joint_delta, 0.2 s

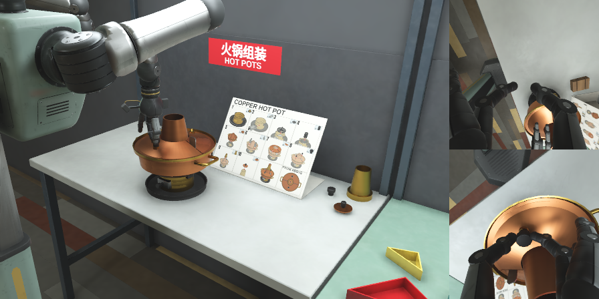R joints 106 12 -114 110 -65 7 123, 439 -19 223, 0 1 -100, 46 89 1, 22, tips 0 -22 144, 23 88 140, 0 18 146, -23 91 138. L joints 134 55 -134 118 -73 17 -51, 460 329 324, 1 0 -100, 96 -29 1, 21, tips 0 20 145, 23 -102 129, 0 -19 146, -23 -103 129. Torso joints 850. Base. Camera -436 -990 748, 73 55 -40, 61 -79 1

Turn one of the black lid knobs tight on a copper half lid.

R497502505499494499522501t500499500i500505496m500500499r500505496 L500500500500500500500501t500500500i500500500m500500499r500500500 B500500500
